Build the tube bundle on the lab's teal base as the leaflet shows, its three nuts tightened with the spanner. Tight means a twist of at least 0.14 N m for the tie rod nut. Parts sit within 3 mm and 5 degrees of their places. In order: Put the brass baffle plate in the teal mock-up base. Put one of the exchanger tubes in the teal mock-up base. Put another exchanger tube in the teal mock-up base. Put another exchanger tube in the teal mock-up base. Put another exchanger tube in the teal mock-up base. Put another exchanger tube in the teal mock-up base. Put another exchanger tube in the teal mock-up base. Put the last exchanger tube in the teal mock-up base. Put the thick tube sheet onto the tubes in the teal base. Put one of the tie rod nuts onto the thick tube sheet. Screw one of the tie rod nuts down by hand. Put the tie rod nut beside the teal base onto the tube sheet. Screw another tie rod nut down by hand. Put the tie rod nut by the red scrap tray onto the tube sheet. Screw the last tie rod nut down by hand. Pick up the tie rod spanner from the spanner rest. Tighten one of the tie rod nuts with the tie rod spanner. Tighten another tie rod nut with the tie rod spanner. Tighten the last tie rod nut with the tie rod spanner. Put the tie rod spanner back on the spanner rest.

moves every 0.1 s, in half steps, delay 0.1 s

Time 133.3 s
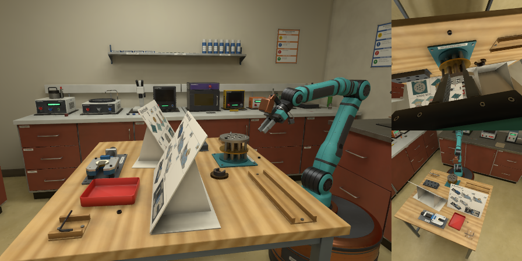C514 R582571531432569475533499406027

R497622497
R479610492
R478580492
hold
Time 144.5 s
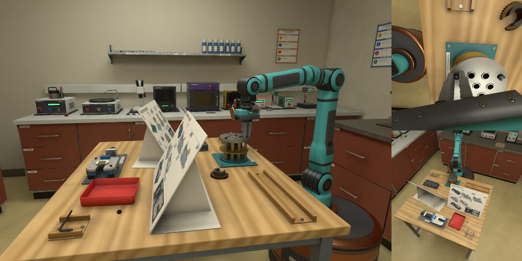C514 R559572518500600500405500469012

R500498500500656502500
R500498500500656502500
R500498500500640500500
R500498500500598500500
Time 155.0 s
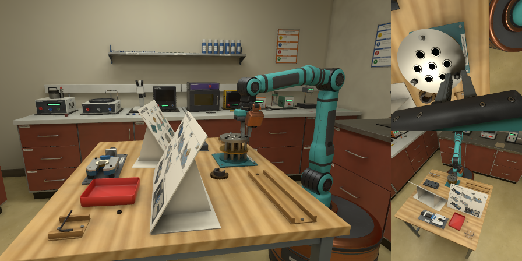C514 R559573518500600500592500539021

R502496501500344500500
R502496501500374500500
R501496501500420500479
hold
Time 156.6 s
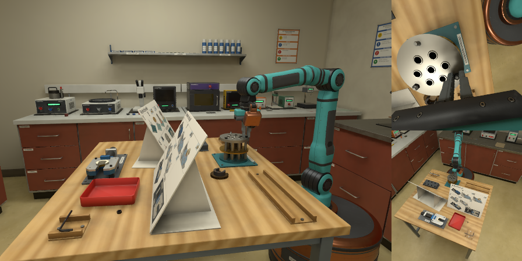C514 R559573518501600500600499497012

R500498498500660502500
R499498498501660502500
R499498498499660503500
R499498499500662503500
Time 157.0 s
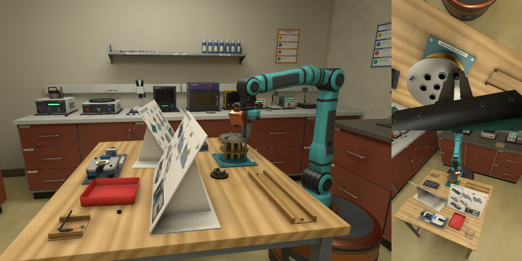C514 R559573518501600500557499418012

R498498499500662503500
R498498499501662503500
R498498500500660502500
R498498498500660502500
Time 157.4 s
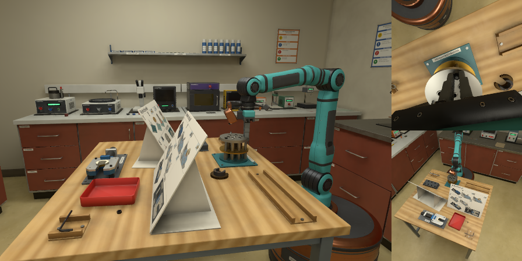C514 R559573518501600500488500401012

R500498498500660502500
R499498498501660502500
R499498498501660502500
R500498500501662501500
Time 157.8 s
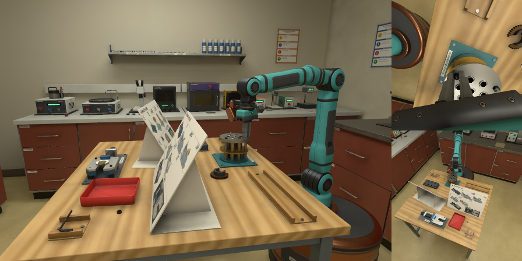C514 R559573518500600500413500450012

R500498500502662501500
R500498500500662500500
R500498500500660502500
R500498500500660502500
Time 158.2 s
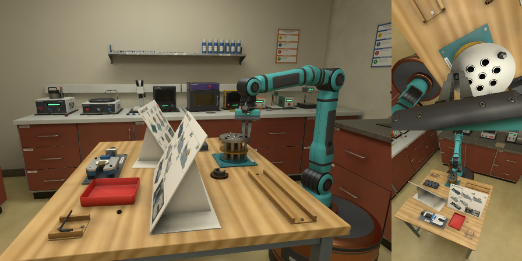C514 R559573518500600500402500521012

R500498500501636502500
R500498500500592500500
hold
hold
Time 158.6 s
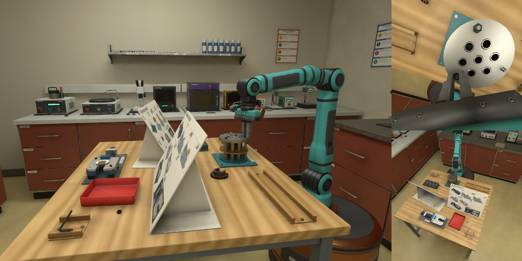C514 R559573518500600500435500576012

hold
hold
R500498500499502502500
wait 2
R500498500499502502510
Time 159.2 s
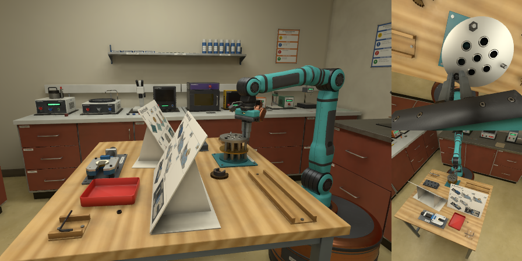C514 R559573518501600500439500579012

R500498500499502502509
hold
hold
R503496502500476500500
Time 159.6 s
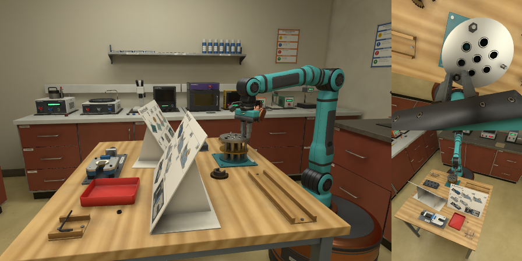C514 R559573518500600500440500580021

R502496501500432500500
R502498501500388500500
R503498500500360500500
R503498500500348500500
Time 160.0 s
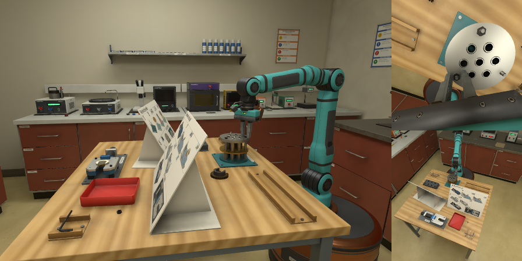C514 R559573518500600500416500554021

R503498501500344500500
R502496501500342500500
R502496502500342500500
R502496502500342502500
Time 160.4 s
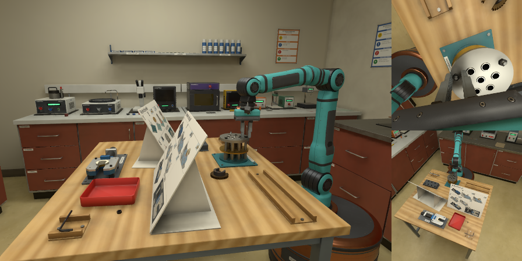C514 R559573518501600500403501476021

R503498503499342502500
R503498502499342502500
R503498503500342500500
R501498502500342500500
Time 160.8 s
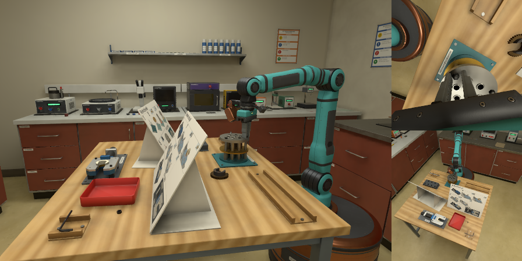C514 R559573518500600500452500412021

R503498501500342500500
R502498502500340500500
R502496502500340500500
R502496500500342500500
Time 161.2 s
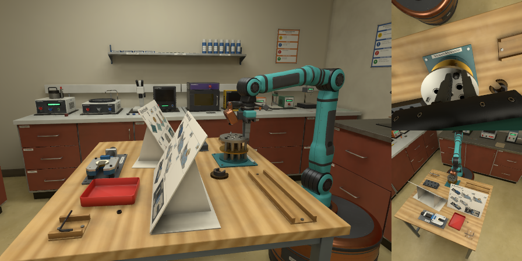C514 R559573518500600500522500403021

R502496501498342499500
R502498501498342499500
R501498502499342498500
R501498502500342500500
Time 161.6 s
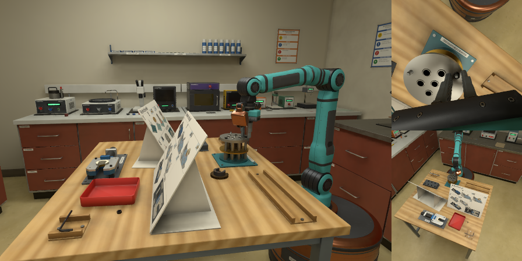C514 R559573518500600500587500451021

R503498501500342500500
R502498502500342500500
R504498502500342500500
R503496503500342500500
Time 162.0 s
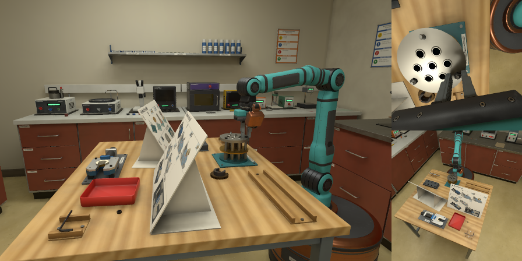C514 R559573518500600500591500541021

R503496502500358500500
R501496501500402500500
R501498502500446500479
hold
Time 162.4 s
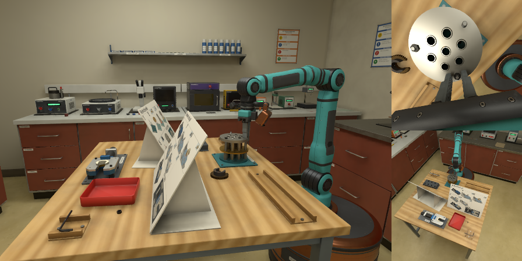C514 R559573518500600500544500590021

R503498501
hold
R502498499500516500500
R502498499500560500500
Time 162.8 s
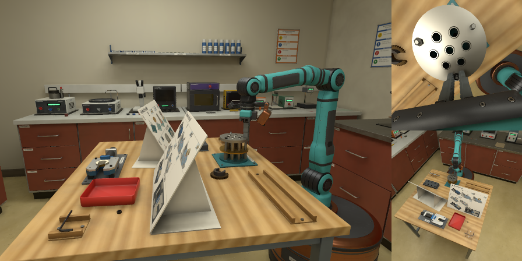C514 R559573518500600500539500592012

R502498499500604500500
R502498499500638500500
R502498499500652500500
R501498499499658501500
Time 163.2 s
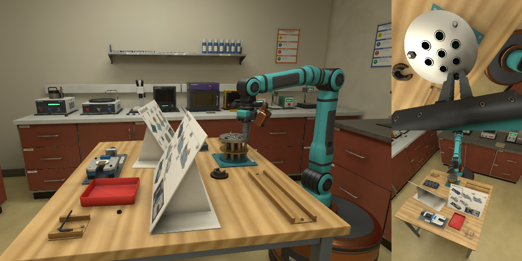C514 R559573518501600500572499570012

R501498498499660502500
R501498498499660502500
R500498498500660502500
R500498498500660502500
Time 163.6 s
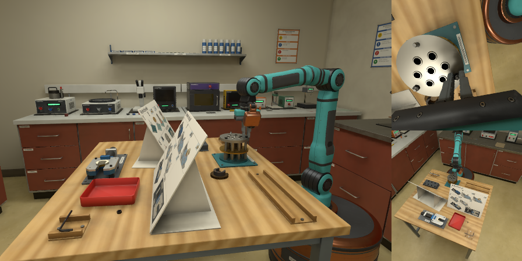C514 R559573518501600500599499485012

R499498498501660502500
R499498498501660502500
R499498498501660502500
R498498499500660503500
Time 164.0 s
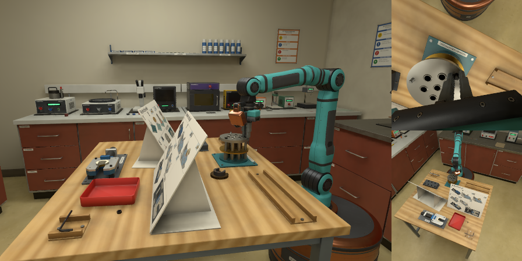C514 R559573518501600500564499423012

R498498499501660503500
R498498499501660502500
R498498498502662502500
R498498498500662502500
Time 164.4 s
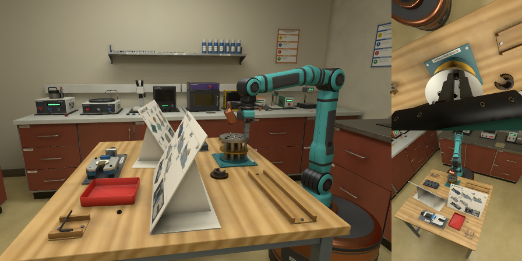C514 R559573518501600500476500403012

R497498499501662502500
R499498498501660502500
R500498500501660501500
R500498500502660501500
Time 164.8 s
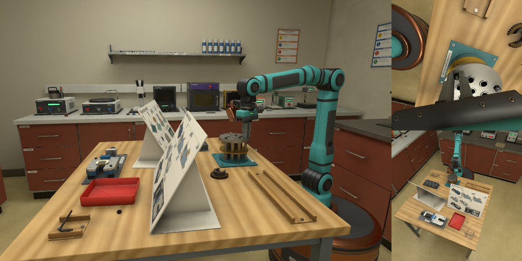C514 R559573518501600500412500453012

R500498500502660501500
R500498500500660502500
R500498500500660502500
R500498500500650502500
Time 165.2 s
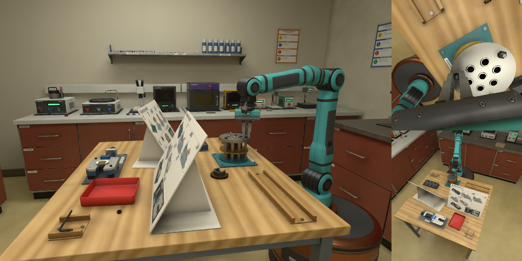C514 R559573518500600500406500533012

R500498500500610500500
R500498500500566500500
hold
hold
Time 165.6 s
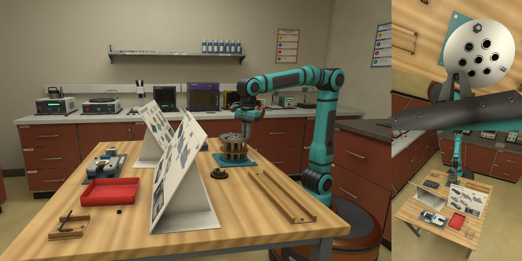C514 R559573518500600500436500577012

hold
hold
R500498500499502502510
R500498500499502502509
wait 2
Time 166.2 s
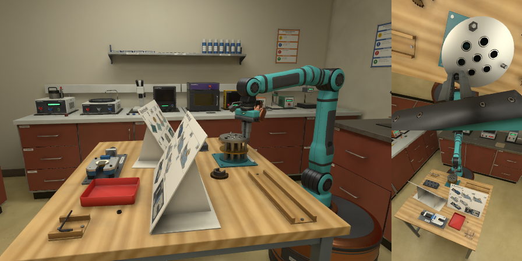C514 R559573518501600500440500580012

hold
hold
hold
hold
